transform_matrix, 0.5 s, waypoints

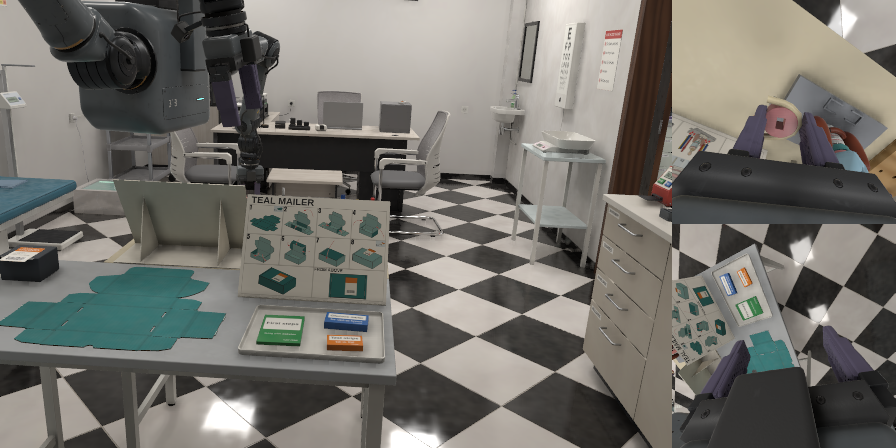R 374 -359 581, 12 19 -97, 2 -98 -19, 94. L -37 703 141, 0 1 -100, 87 49 0, 42. Base. Camera 755 -1279 681, -22 93 -28, 97 24 4
right matrix: 0.992 0.020 0.124 0.374 -0.004 -0.982 0.191 -0.359 0.125 -0.190 -0.974 0.581; gripper: 0.094
left matrix: -0.488 0.873 -0.001 -0.037 0.873 0.488 0.011 0.703 0.010 0.004 -1.000 0.141; gripper: 0.042
base: 0.000 0.000 0.000

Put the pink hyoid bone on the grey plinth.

left matrix: -0.924 0.383 0.004 0.022 0.383 0.924 0.003 0.701 -0.003 0.004 -1.000 0.190; gripper: 0.032
